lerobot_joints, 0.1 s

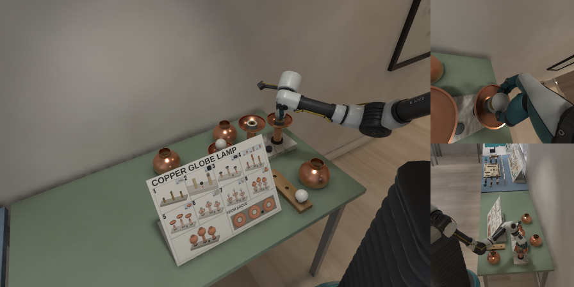R joints 19 35 79 -3 -94 79, 435 -575 187, 1 1 -100, 1 -100 -1, 36, tips 8 20 124, 25 70 125, 7 72 126, -10 42 57, -22 42 51. Torso joints 454. Base. Camera 467 459 857, 19 -75 -64, -98 -21 -5
{"j1.pos": 19.4, "j2.pos": 34.8, "j3.pos": 79.2, "j4.pos": -3.2, "j5.pos": -94.0, "j6.pos": 78.7, "grip.pos": 37, "thumb_x.pos": 8.2, "thumb_y.pos": 20.1, "thumb_z.pos": 123.7, "index_x.pos": 25.3, "index_y.pos": 69.7, "index_z.pos": 125.0, "middle_x.pos": 6.8, "middle_y.pos": 71.7, "middle_z.pos": 125.7, "ring_x.pos": -9.9, "ring_y.pos": 42.0, "ring_z.pos": 56.7, "little_x.pos": -22.0, "little_y.pos": 41.9, "little_z.pos": 51.3, "t1.pos": 454.4, "forward.pos": 0.0, "left.pos": 0.0, "turn_left.pos": 0.0}

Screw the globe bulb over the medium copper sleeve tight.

{"j1.pos": 26.6, "j2.pos": 31.1, "j3.pos": 70.4, "j4.pos": -9.6, "j5.pos": -100.7, "j6.pos": 88.9, "grip.pos": 20, "thumb_x.pos": 21.0, "thumb_y.pos": 40.1, "thumb_z.pos": 119.7, "index_x.pos": 22.8, "index_y.pos": 59.5, "index_z.pos": 122.4, "middle_x.pos": 5.6, "middle_y.pos": 59.3, "middle_z.pos": 121.3, "ring_x.pos": -9.9, "ring_y.pos": 42.1, "ring_z.pos": 56.6, "little_x.pos": -21.6, "little_y.pos": 41.5, "little_z.pos": 51.5, "t1.pos": 454.4, "forward.pos": 0.0, "left.pos": 0.0, "turn_left.pos": 0.0}
